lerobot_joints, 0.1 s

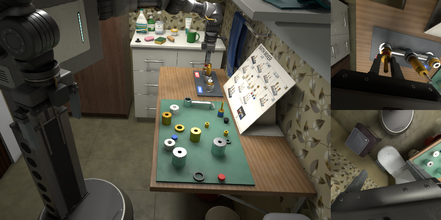R joints 142 38 -124 143 -59 25 -170, 350 -259 1210, 0 0 -100, 0 100 0, 110. L joints 89 68 -124 38 -67 27 -89, 389 783 981, 0 0 -100, 42 -91 0, 26. Torso joints 862. Base. Camera 740 -531 1561, -34 74 -58, 90 44 4
{"right_j1.pos": 142.2, "right_j2.pos": 38.4, "right_j3.pos": -124.3, "right_j4.pos": 143.5, "right_j5.pos": -59.5, "right_j6.pos": 24.7, "right_j7.pos": -170.4, "right_grip.pos": 100, "left_j1.pos": 89.3, "left_j2.pos": 67.7, "left_j3.pos": -124.3, "left_j4.pos": 37.8, "left_j5.pos": -66.5, "left_j6.pos": 26.9, "left_j7.pos": -89.1, "left_grip.pos": 24, "t1.pos": 861.8, "forward.pos": 0.0, "left.pos": 0.0, "turn_left.pos": 0.0}

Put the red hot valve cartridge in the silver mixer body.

{"right_j1.pos": 142.2, "right_j2.pos": 38.5, "right_j3.pos": -124.3, "right_j4.pos": 143.5, "right_j5.pos": -59.5, "right_j6.pos": 24.7, "right_j7.pos": -170.4, "right_grip.pos": 100, "left_j1.pos": 88.6, "left_j2.pos": 67.5, "left_j3.pos": -124.2, "left_j4.pos": 37.5, "left_j5.pos": -66.1, "left_j6.pos": 27.3, "left_j7.pos": -89.0, "left_grip.pos": 35, "t1.pos": 861.8, "forward.pos": 0.0, "left.pos": 0.0, "turn_left.pos": 0.0}
